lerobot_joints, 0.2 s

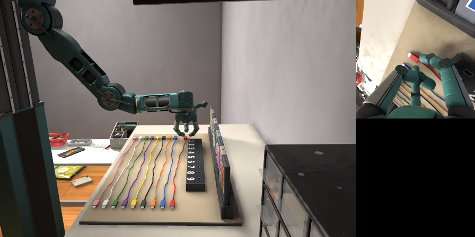R joints -12 32 60 67 -90 93, 514 264 48, -8 44 -89, 16 -88 -45, 28, tips 0 30 106, 16 9 152, -16 9 152. Torso joints 731. Base. Camera 759 -858 436, -23 93 -27, 97 24 -3
{"j1.pos": -12.1, "j2.pos": 32.4, "j3.pos": 60.0, "j4.pos": 66.8, "j5.pos": -89.5, "j6.pos": 92.9, "grip.pos": 19, "thumb_x.pos": 0.0, "thumb_y.pos": 29.9, "thumb_z.pos": 106.2, "index_x.pos": 15.7, "index_y.pos": 9.1, "index_z.pos": 152.3, "middle_x.pos": -15.7, "middle_y.pos": 9.1, "middle_z.pos": 152.4, "t1.pos": 730.8, "forward.pos": 0.0, "left.pos": 0.0, "turn_left.pos": 0.0}

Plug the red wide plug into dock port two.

{"j1.pos": -12.3, "j2.pos": 32.2, "j3.pos": 60.8, "j4.pos": 66.9, "j5.pos": -89.7, "j6.pos": 93.7, "grip.pos": 18, "thumb_x.pos": 0.0, "thumb_y.pos": 29.8, "thumb_z.pos": 106.1, "index_x.pos": 15.9, "index_y.pos": 9.8, "index_z.pos": 152.7, "middle_x.pos": -15.9, "middle_y.pos": 9.8, "middle_z.pos": 152.7, "t1.pos": 730.8, "forward.pos": -0.1, "left.pos": 0.0, "turn_left.pos": 0.0}
